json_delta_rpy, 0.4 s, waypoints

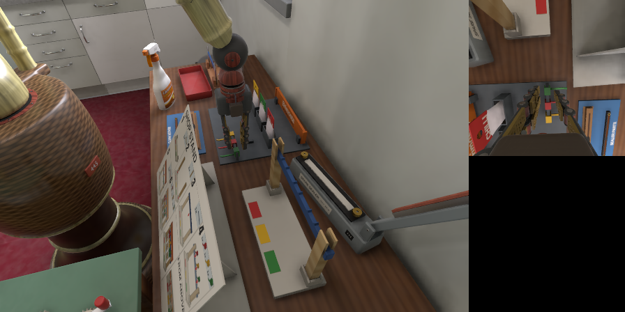R 579 167 724, 0 0 -100, -94 -35 0, 32. Base. Camera 694 -404 1253, -15 69 -71, 99 16 -5

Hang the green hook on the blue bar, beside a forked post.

{"arm": {"position": {"x": -0.1, "y": -1.1, "z": -24.4}, "rotation": {"roll": 0.0, "pitch": -0.1, "yaw": 0.0}}, "base": {"forward": 0.0, "left": 0.1, "turn_left": 0.0}}
